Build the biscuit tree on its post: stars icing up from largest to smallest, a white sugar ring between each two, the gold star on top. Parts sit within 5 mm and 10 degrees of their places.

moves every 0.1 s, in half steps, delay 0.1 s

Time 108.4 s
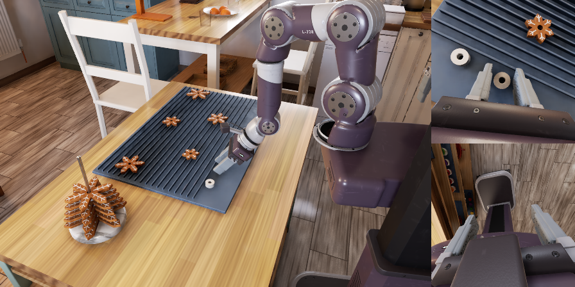C536 R658604449500600499599500486094e671501399 L503664447439579506510500599038e541549442

hold
hold
L502498500500500500497
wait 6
L500500498
hold
L500498498
hold
hold
L500474498500500500496
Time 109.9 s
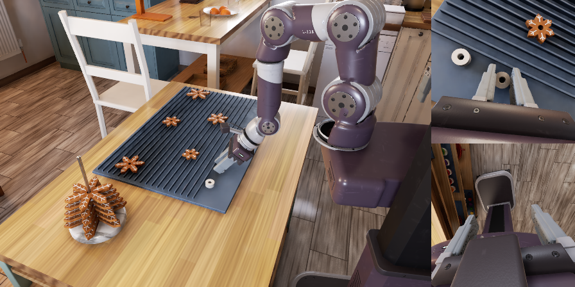C536 R658604449500600499599500486094e671501399 L503664447439579506510500599027e541549442

L494450496500498500500
L477430483500492500500
L456424470500488500500
L438422459500484500500
L430426454500480502500
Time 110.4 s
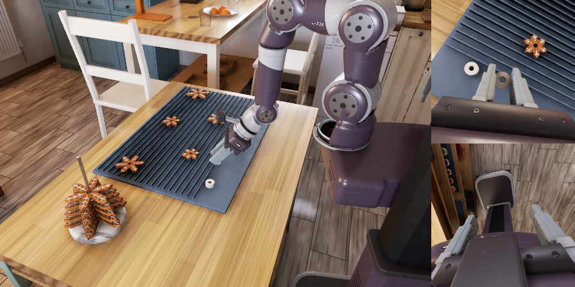C536 R658604449500600499599500486094e671501399 L497649443439579503505500600027e543534433

L427428452500478502500
L427430452500478500500
L427428452498480500500
L427428452498480502500
L429430452500478502500
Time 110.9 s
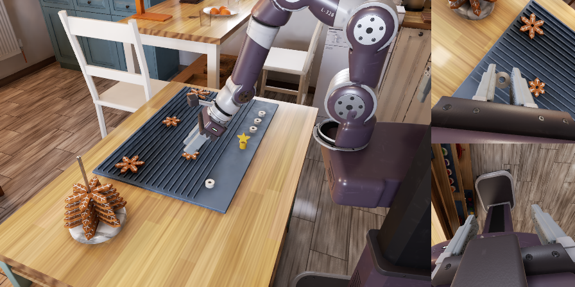C536 R658604449500600499599500486094e671501399 L478631431440579492487500599027e541522424

L429430450500478500500
L427432450498480500500
L427434450498480502500
L423442450500480502500
L419448447500480502500
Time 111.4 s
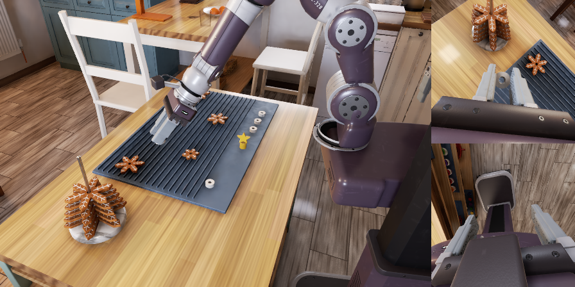C536 R658604449500600499599500486094e671501399 L458614418442579481469500595027e534515420

L415458445500480502500
L413466443500480502500
L411476443498482502500
L413484443498482502500
L427492452500486502500
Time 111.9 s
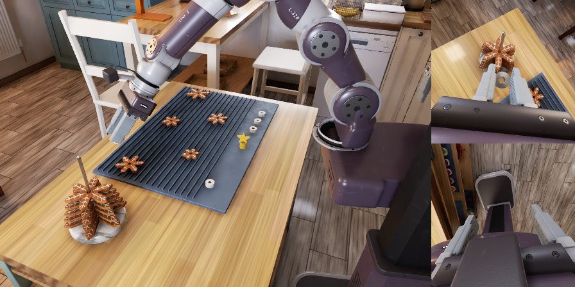C536 R658604449500600499599500486094e671501399 L435607403446579471453500588027e522522416

L448496465500490502500
L473496482
hold
hold
hold
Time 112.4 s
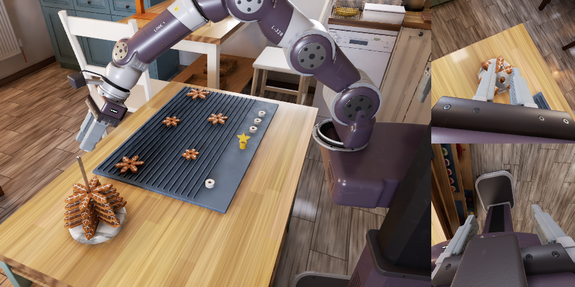C536 R658604449500600499599500486094e671501399 L426606397447579468448500585027e517527414

hold
hold
L492500494
L483500489
L477504485
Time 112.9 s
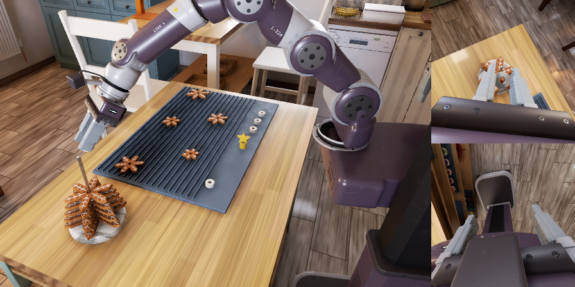C536 R658604449500600499599500486094e671501399 L424606396448579468447500585027e515529413

L477506485
L483508489
L490508493
L496512496
L500516498
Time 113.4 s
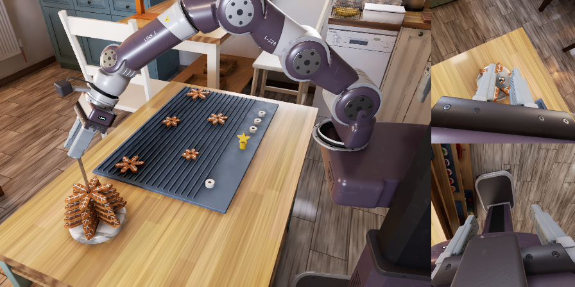C536 R658604449500600499599500486094e671501399 L419609393448579468447500585027e512533412

L502524500
L502534500
L502550500
L502564500
L502578500
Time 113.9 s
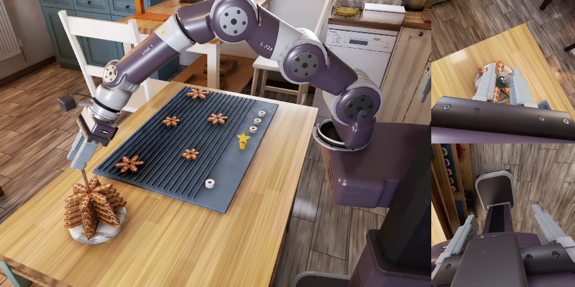C536 R658604449500600499599500486094e671501399 L419621393448579468447500585027e509538412

L502584500
L502570500
L502546502
L504528502
L504518500
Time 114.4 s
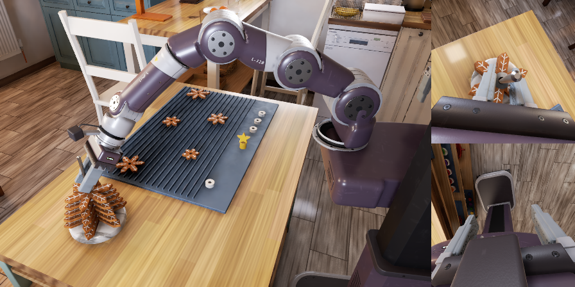C536 R658604449500600499599500486094e671501399 L419637393448579468448500585026e504548412

L502510500
L502504500500498500511
hold
hold
hold
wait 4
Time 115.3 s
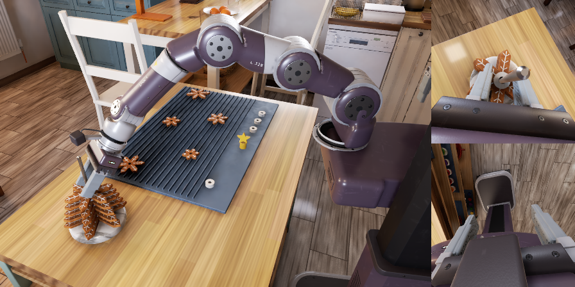C536 R658604449500600499599500486094e671501399 L419639393448579468447500585037e503549412

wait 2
L519480511
L537464524
L558460545500504502500
L570470566500508500500
L565488588500516502500
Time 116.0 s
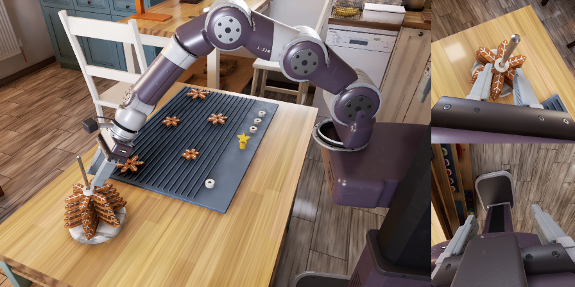C536 R658604449500600499599500486094e671501399 L429632402446578469449499586037e510538417

L550504605500522504497
L540514612500526504500
L538514612502528504500e519494549
L538512612502530504500
L540510612502530504500
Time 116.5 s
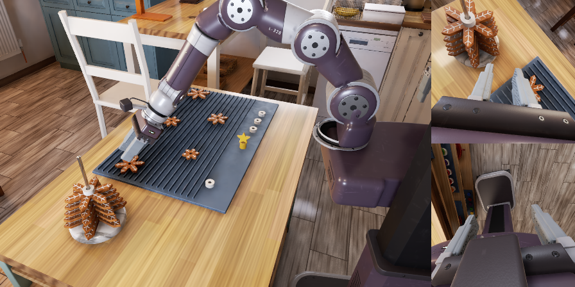C536 R658604449500600499599500486094e671500399 L440634430437576482470498595034e517535429

L540512612502528504500
L538512612502528504497
L538512612502530504497
L538512612502530506500
L538510612502528506500
